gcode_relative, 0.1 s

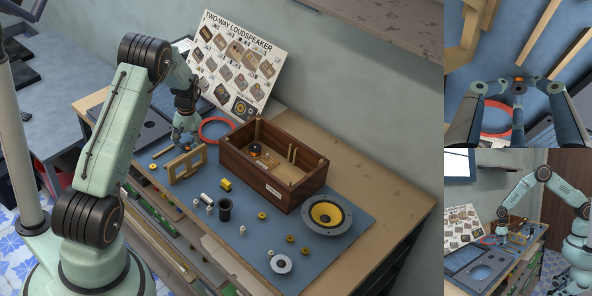R 465 265 27, 0 0 -100, 1 100 0, 19, tips 0 -17 145, 15 9 146, -15 8 146. Base. Camera -233 -644 1115, 49 52 -70, 73 -68 0

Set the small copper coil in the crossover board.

G91 G1 X0.0 Y0.0 Z7.4 A0.0 B0.0 C0.0 S3.9
